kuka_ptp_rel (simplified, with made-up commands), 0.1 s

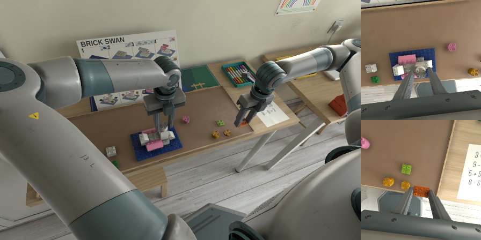R joints 93 55 -97 139 -93 86 91, 426 -255 73, 0 0 -100, -14 -99 0, 47. L joints 109 26 -112 114 100 -71 77, 535 71 113, 0 0 -100, -11 -99 0, 41. Torso joints 577. Camera 167 268 713, 49 -36 -80, -50 -86 8

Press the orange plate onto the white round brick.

R: PTP_REL {A1 1.56, A2 -2.98, A3 1.27, A4 -1.42, A5 2.61, A6 0.69, A7 1.53}
R: GRIP(35.5)
L: PTP_REL {A1 1.16, A2 0.55, A3 0.72, A4 -0.04, A5 1.46, A6 -0.98, A7 -0.77}
